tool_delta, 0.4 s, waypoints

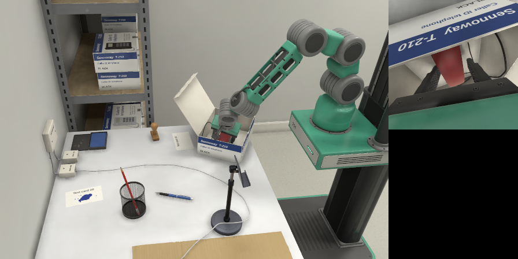R 152 900 1225, 3 85 53, -93 -17 32, 66. Camera 936, 1 58 82, 100 -3 0

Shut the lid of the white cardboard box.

R475510457
